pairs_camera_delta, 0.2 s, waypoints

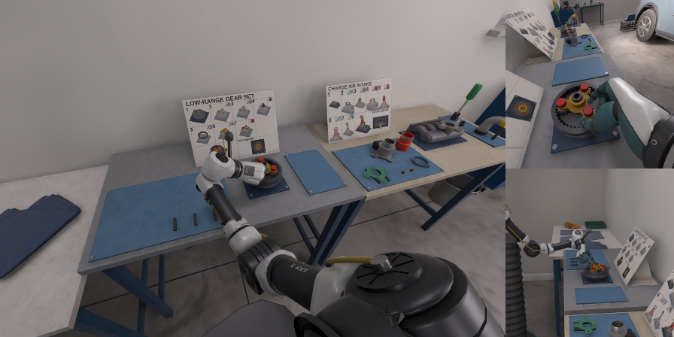R 16 7 802, 12 9 99, 98 12 -13, 20, tips 16 22 124, 15 71 125, 6 43 69, -10 42 61, -22 41 55. Base. Head -33 43. Camera 640, 0 -72 -69

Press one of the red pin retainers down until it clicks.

position x=+0 y=-12 z=-11 grip=+1 thumb thumb_x=-1 thumb_y=+0 thumb_z=+0 index index_x=+0 index_y=+0 index_z=+0 middle middle_x=+0 middle_y=+0 middle_z=+4 ring ring_x=+0 ring_y=-2 ring_z=+4 little little_x=+0 little_y=+0 little_z=+2 | base forward=+0 left=+0 turn_left=+0.0
